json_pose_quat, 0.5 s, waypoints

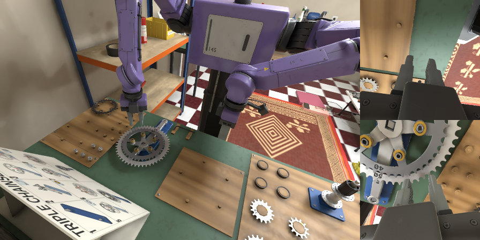R 436 -257 76, 0 0 -100, 57 -82 0, 30. L 373 87 127, 0 -1 -100, -100 -1 0, 24. Base. Camera 840 99 546, -70 -28 -65, -43 90 8
{"right": {"position": [0.436, -0.257, 0.076], "rotation": [0.000, 0.954, 0.300, 0.000], "gripper": 0.030}, "left": {"position": [0.373, 0.087, 0.127], "rotation": [0.002, 0.712, -0.702, 0.002], "gripper": 0.024}, "base": [0.000, 0.000, 0.000]}

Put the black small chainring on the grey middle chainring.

{"right": {"position": [0.343, -0.450, 0.071], "rotation": [-0.002, 0.949, 0.314, -0.001]}, "left": {"rotation": [0.002, 0.712, -0.702, 0.001]}}
